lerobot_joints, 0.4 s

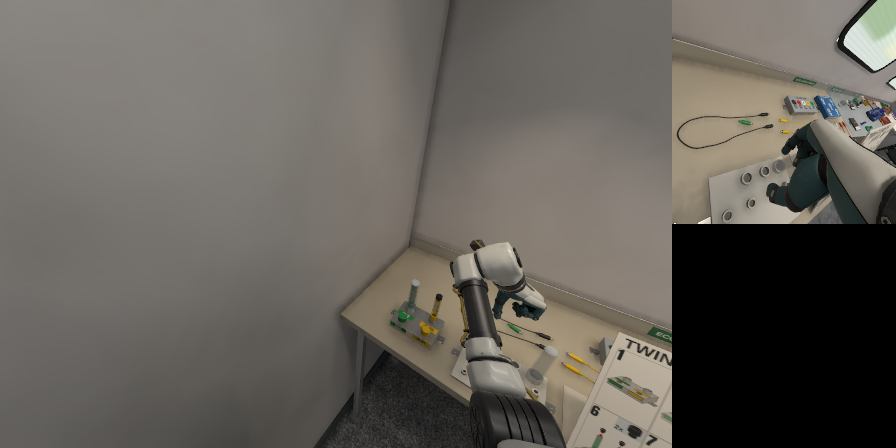R joints 48 6 60 -32 -95 66, 599 -383 188, 0 0 -100, 23 -97 0, 29, tips 15 17 124, 15 77 125, 6 43 74, -10 40 66, -21 39 60. Torso joints 439. Base. Camera 84 9 719, 86 12 -49, 14 -99 0
{"j1.pos": 48.2, "j2.pos": 5.8, "j3.pos": 59.9, "j4.pos": -31.6, "j5.pos": -95.1, "j6.pos": 66.3, "grip.pos": 30, "thumb_x.pos": 15.3, "thumb_y.pos": 16.6, "thumb_z.pos": 124.1, "index_x.pos": 15.4, "index_y.pos": 76.9, "index_z.pos": 125.3, "middle_x.pos": 6.3, "middle_y.pos": 43.4, "middle_z.pos": 74.2, "ring_x.pos": -9.6, "ring_y.pos": 40.5, "ring_z.pos": 65.8, "little_x.pos": -21.4, "little_y.pos": 38.9, "little_z.pos": 59.6, "t1.pos": 439.4, "forward.pos": 0.0, "left.pos": 0.0, "turn_left.pos": 0.0}

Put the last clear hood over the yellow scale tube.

{"j1.pos": 48.9, "j2.pos": 11.4, "j3.pos": 55.7, "j4.pos": -30.0, "j5.pos": -100.6, "j6.pos": 79.1, "grip.pos": 30, "thumb_x.pos": 15.4, "thumb_y.pos": 16.5, "thumb_z.pos": 124.1, "index_x.pos": 15.5, "index_y.pos": 77.0, "index_z.pos": 125.3, "middle_x.pos": 6.3, "middle_y.pos": 44.0, "middle_z.pos": 74.5, "ring_x.pos": -9.6, "ring_y.pos": 40.4, "ring_z.pos": 65.9, "little_x.pos": -20.8, "little_y.pos": 38.8, "little_z.pos": 59.2, "t1.pos": 439.4, "forward.pos": 0.0, "left.pos": 0.1, "turn_left.pos": 0.0}
